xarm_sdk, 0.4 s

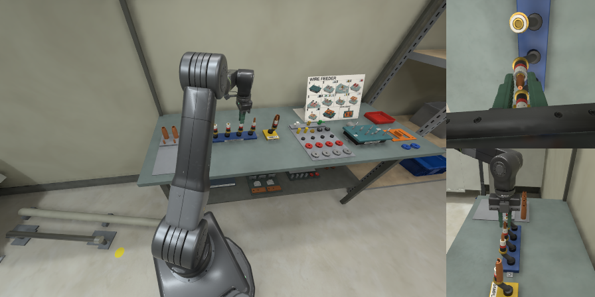R 466 -477 145, 0 0 -100, 95 -33 0, 20. Base. Camera -97 -42 620, 62 -35 -70, -49 -87 0
arm.set_servo_cartesian([466.4, -476.8, 145.0, -179.7, -0.1, 70.9])
arm.set_gripper_position(152)
base.move(0.0, 0.0, 0.0)

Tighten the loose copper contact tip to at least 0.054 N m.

arm.set_servo_cartesian([466.3, -476.4, 144.7, -180.0, -0.2, 120.1])
base.move(0.0, 0.1, 0.0)
